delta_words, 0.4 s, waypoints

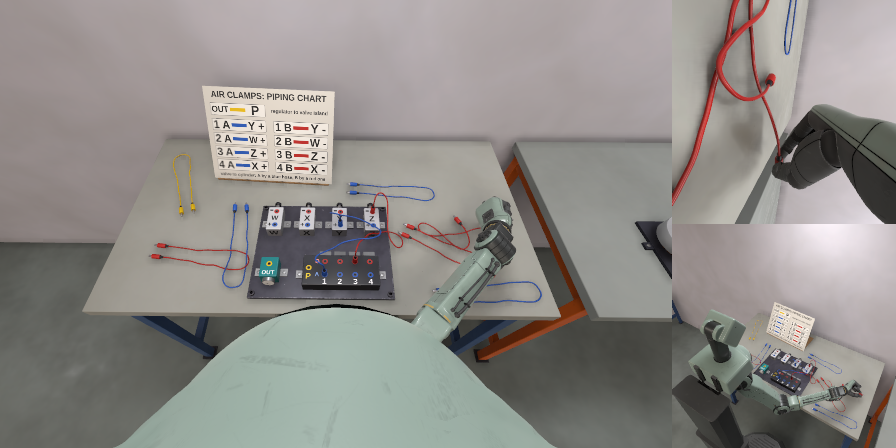R 517 758 524, 81 53 25, -28 -2 96, 0, tips 20 42 149, 22 69 151, 8 54 76, -13 52 68. Base. Head 0 56. Camera 810, 0 83 56, 100 0 0

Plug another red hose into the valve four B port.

R left 29 up 15 near 49 tipnear 2 cw 1 tipleft 6 close 1t502519493i503482493m500500500r500500500 B500500500
